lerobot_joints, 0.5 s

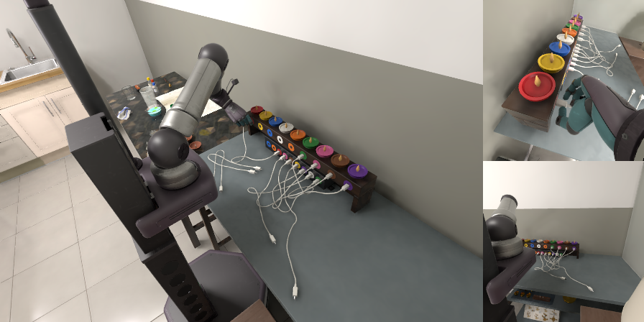R joints -31 67 31 73 111 -85 6, 524 303 104, 45 -3 -89, -6 -100 0, 7, tips 16 31 106, 18 63 108, 7 44 68, -10 40 59, -21 39 53. Torso joints 777. Base. Camera -40 -634 801, 35 68 -65, 82 -55 -13
{"j1.pos": -31.3, "j2.pos": 67.1, "j3.pos": 30.9, "j4.pos": 73.1, "j5.pos": 111.0, "j6.pos": -85.0, "j7.pos": 6.4, "grip.pos": 8, "thumb_x.pos": 16.4, "thumb_y.pos": 31.2, "thumb_z.pos": 106.5, "index_x.pos": 17.6, "index_y.pos": 63.4, "index_z.pos": 108.4, "middle_x.pos": 6.6, "middle_y.pos": 43.8, "middle_z.pos": 67.8, "ring_x.pos": -10.0, "ring_y.pos": 40.3, "ring_z.pos": 58.6, "little_x.pos": -21.4, "little_y.pos": 39.2, "little_z.pos": 53.3, "t1.pos": 776.6, "forward.pos": 0.0, "left.pos": 0.0, "turn_left.pos": 0.0}

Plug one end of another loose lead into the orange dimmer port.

{"j1.pos": -30.0, "j2.pos": 61.7, "j3.pos": 32.8, "j4.pos": 81.3, "j5.pos": 118.0, "j6.pos": -88.8, "j7.pos": 16.7, "grip.pos": 7, "thumb_x.pos": 16.9, "thumb_y.pos": 31.1, "thumb_z.pos": 106.3, "index_x.pos": 17.5, "index_y.pos": 63.2, "index_z.pos": 108.0, "middle_x.pos": 6.6, "middle_y.pos": 43.5, "middle_z.pos": 74.0, "ring_x.pos": -10.0, "ring_y.pos": 40.0, "ring_z.pos": 63.6, "little_x.pos": -20.9, "little_y.pos": 38.9, "little_z.pos": 57.7, "t1.pos": 776.6, "forward.pos": -0.2, "left.pos": 0.0, "turn_left.pos": 0.0}
